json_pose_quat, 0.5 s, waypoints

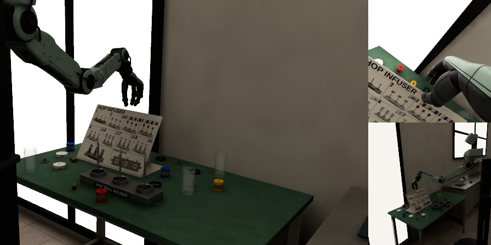R 875 -39 301, -5 2 -100, 96 -29 -6, 35, tips 20 29 148, 31 83 150, 8 83 150, -13 48 80. Base. Camera -914 -798 660, 94 25 -23, 27 -96 5
{"arm": {"position": [0.875, -0.039, 0.301], "rotation": [0.025, -0.801, -0.597, 0.016], "gripper": 0.035, "thumb": [0.020, 0.029, 0.148], "index": [0.031, 0.083, 0.150], "middle": [0.008, 0.083, 0.150], "ring": [-0.013, 0.048, 0.080]}, "base": [0.000, 0.000, 0.000]}

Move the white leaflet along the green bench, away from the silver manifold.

{"arm": {"position": [0.876, -0.040, 0.292], "rotation": [0.021, -0.803, -0.595, 0.016], "thumb": [0.020, 0.028, 0.149]}}
